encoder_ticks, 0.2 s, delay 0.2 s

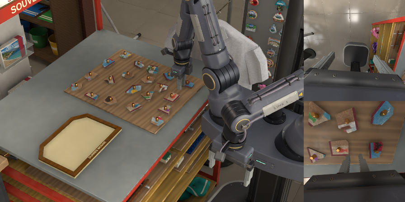R joints 107 3 -3 136 18 22 -44, -17 -433 58, -1 -1 -100, -99 -14 1, 23. L joints -30 28 -4 92 -17 70 34, 440 66 236, 0 0 -100, 0 -100 0, 110. Torso joints 528. Base. Camera 1308 476 1281, -60 -49 -63, -62 78 -1
3265,2087,2013,3599,2253,2296,1553,23,1708,2365,2007,3100,1852,2843,2434,110,528,0,0,2048

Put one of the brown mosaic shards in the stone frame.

3250,2085,2019,3598,2236,2297,1571,23,1708,2365,2007,3100,1852,2843,2434,110,528,0,0,2048
